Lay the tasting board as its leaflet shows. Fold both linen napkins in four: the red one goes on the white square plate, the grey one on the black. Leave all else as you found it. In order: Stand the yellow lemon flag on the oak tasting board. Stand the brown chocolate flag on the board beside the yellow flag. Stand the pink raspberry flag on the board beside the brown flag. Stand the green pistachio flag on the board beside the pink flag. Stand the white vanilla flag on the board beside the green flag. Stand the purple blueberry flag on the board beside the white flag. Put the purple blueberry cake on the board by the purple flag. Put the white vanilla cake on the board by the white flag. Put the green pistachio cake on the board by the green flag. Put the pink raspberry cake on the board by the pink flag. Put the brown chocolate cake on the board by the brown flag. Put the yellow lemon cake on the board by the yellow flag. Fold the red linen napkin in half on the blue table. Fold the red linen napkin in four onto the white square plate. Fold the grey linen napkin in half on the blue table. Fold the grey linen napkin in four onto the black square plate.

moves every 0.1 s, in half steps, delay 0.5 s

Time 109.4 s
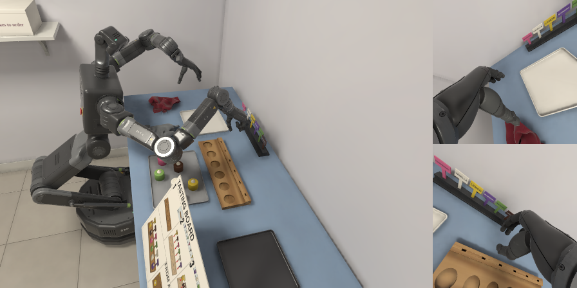C541 R537702511499600500597500524030t515524624i523570625m506569625r490541566l478539559e464692455 L475689595500600500408500460096t515512623i521394624m504394625r487393622l472396602e412658651

R538500578
R533500570
R531498565
R527498555
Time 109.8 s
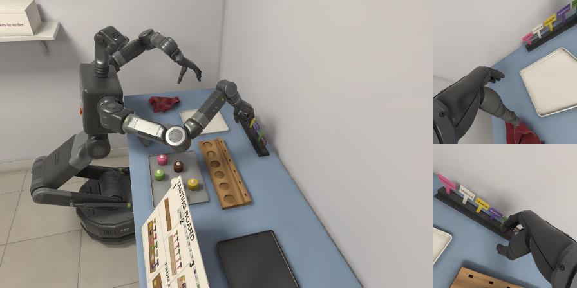C541 R546702528499600500597501524030t515524624i523570625m506569625r490541566l478539559e472690471 L475689594500600500408500460096t515512623i521394624m504394625r487393622l472396602e412658651

R522498548
R512498527
R501498510
hold
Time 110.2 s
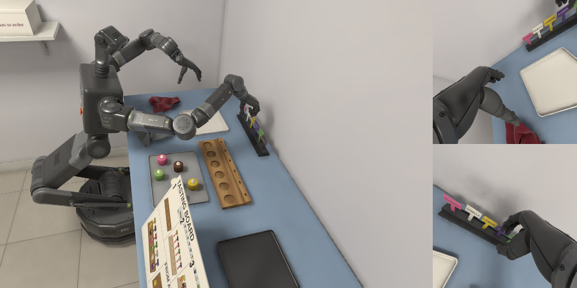C541 R554703543499600500597501524030t515524624i523570625m506569625r490541566l478539559e477687488 L475689595500600500408500460096t515512623i521394624m504394625r487393622l472396602e412658651

hold
R505506505t500502500i500499500m500498500
R512516513500498500500i500500501m500499500
R516522516t501508499i500497500m500496499r500500498l501500499
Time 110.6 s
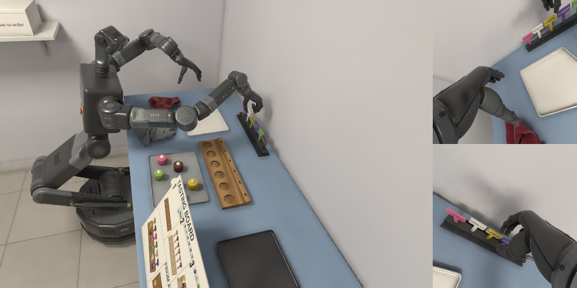C541 R559703551499600500597501524030t515524624i523570625m506569625r490541566l478539559e478684499 L475689595500600500408500460096t515512623i521394624m504394625r487393622l472396602e412658651

R514520514500498500500t500499500i500501500m500501500r500499500l501500500
R507520509500498498500t500506499i500496499m500497499r500500499
R501520504t499497501i500499500m500501501r500500501l500500501
R498524500
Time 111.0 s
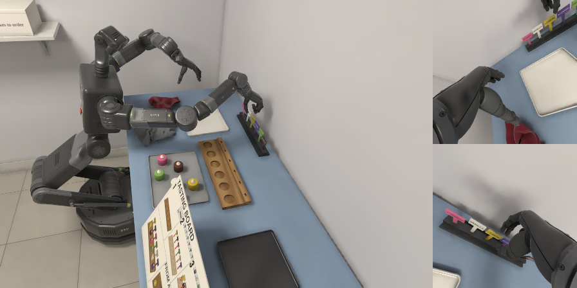C541 R560704552500600500597500524028t515525624i523569625m506568625r490541566l478539559e478684500 L475689594500600500408500460096t515512623i521394624m504394625r487393622l472396602e412658651

R498526500
R496524501
R496520501
R496512501
